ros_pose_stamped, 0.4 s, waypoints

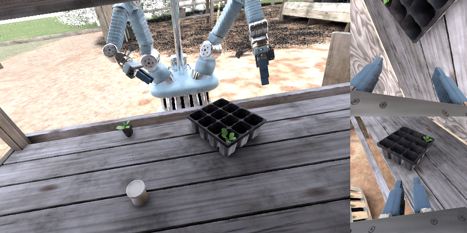R 438 -202 622, 46 70 -54, 89 -40 24, 20. L 582 286 609, 69 -9 -71, -60 48 -64, 94. Camera 1190 -121 931, -81 2 -59, 11 99 -12
right_pose: {position: {x: 0.4379, y: -0.2023, z: 0.6223}, orientation: {x: -0.704, y: -0.524, z: -0.451, w: 0.164}}
right_gripper: {position: 0.0199}
left_pose: {position: {x: 0.5823, y: 0.2859, z: 0.6091}, orientation: {x: -0.454, y: 0.807, z: -0.227, w: 0.302}}
left_gripper: {position: 0.0940}

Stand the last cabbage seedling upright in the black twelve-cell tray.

right_pose: {position: {x: 0.4656, y: -0.2216, z: 0.5908}, orientation: {x: -0.775, y: -0.473, z: -0.418, w: 0.033}}
left_pose: {position: {x: 0.5653, y: 0.3074, z: 0.6133}, orientation: {x: -0.461, y: 0.804, z: -0.209, w: 0.313}}
